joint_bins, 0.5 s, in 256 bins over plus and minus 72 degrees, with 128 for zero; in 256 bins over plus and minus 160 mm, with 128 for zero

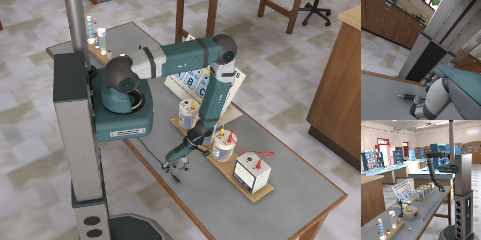R joints -9 79 112 27 -166, 252 7 41, -1 -15 -99, -100 5 0, 15, tips 17 25 106, 17 68 108, 7 43 74. Torso joints 888. Base. Camera -8 -966 1293, 19 70 -69, 97 -22 5

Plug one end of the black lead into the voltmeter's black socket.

129 138 118 128 128 27 128 132 128 128 124 128 128 128 128 128 128 128 128
